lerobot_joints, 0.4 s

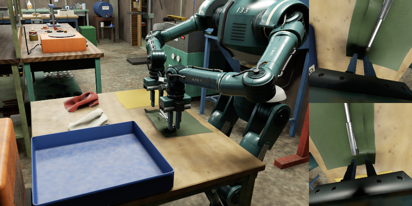R joints 61 34 -83 106 65 -88 -18, 396 -107 51, 0 -1 -100, 100 0 0, 26. L joints 60 31 -83 101 63 -86 -21, 413 99 36, 0 0 -100, -100 0 0, 20. Torso joints 433. Base. Camera 873 958 518, -37 -85 -37, -92 40 2
{"right_j1.pos": 61.2, "right_j2.pos": 33.6, "right_j3.pos": -83.3, "right_j4.pos": 106.4, "right_j5.pos": 64.5, "right_j6.pos": -88.2, "right_j7.pos": -18.1, "right_grip.pos": 24, "left_j1.pos": 59.9, "left_j2.pos": 31.1, "left_j3.pos": -82.8, "left_j4.pos": 101.1, "left_j5.pos": 63.0, "left_j6.pos": -86.4, "left_j7.pos": -21.0, "left_grip.pos": 18, "t1.pos": 433.4, "forward.pos": 0.0, "left.pos": 0.0, "turn_left.pos": 0.0}

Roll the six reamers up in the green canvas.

{"right_j1.pos": 61.4, "right_j2.pos": 26.0, "right_j3.pos": -83.0, "right_j4.pos": 103.7, "right_j5.pos": 63.9, "right_j6.pos": -90.8, "right_j7.pos": -11.5, "right_grip.pos": 24, "left_j1.pos": 61.6, "left_j2.pos": 32.0, "left_j3.pos": -81.5, "left_j4.pos": 100.1, "left_j5.pos": 65.0, "left_j6.pos": -87.4, "left_j7.pos": -23.3, "left_grip.pos": 18, "t1.pos": 433.5, "forward.pos": -0.2, "left.pos": 0.1, "turn_left.pos": 0.0}
